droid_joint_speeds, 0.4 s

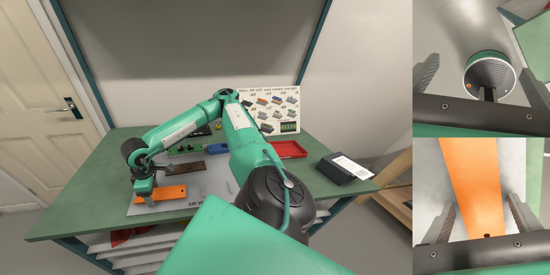R joints 99 55 -105 131 -91 81 35, 431 -223 29, -1 0 -100, -64 77 0, 73. L joints 127 27 -113 69 122 -98 37, 670 209 326, 0 0 -100, 0 -100 0, 110. Torso joints 561. Base. Head -58 36. Camera 102 -75 508, 43 -69 -59, -85 -53 0

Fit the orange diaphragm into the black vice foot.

[0.00, -0.01, 0.00, -0.01, 0.00, 0.00, 0.00, 0.70, 0.00, 0.00, 0.00, 0.00, 0.00, 0.00, 0.00, 0.00, 0.000, 0.000, 0.000, 0.000, 0.00, 0.00]
